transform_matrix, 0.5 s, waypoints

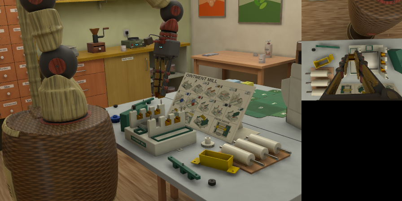R 352 -133 956, -24 -4 -97, -11 99 -1, 19. Base. Camera -219 -1152 1254, 44 85 -28, 88 -47 -6
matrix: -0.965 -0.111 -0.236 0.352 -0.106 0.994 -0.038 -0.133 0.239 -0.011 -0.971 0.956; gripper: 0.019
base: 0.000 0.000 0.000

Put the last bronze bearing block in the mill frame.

matrix: -0.966 -0.096 -0.241 0.358 -0.093 0.995 -0.024 -0.090 0.242 -0.001 -0.970 0.876; gripper: 0.009
